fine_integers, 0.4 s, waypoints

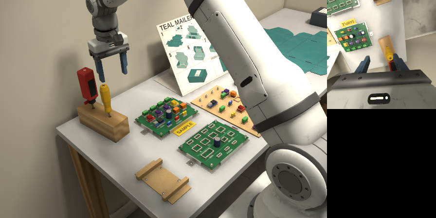R 699 -62 231, -1 0 -100, 16 99 0, 68. Base. Camera -37 409 715, 59 -55 -59, -70 -71 -4
69943,-6225,23111,-2508,-31257,4,6840,0,0,0

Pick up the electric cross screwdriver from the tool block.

80888,-2558,24027,1949,-31355,0,6840,5,0,0
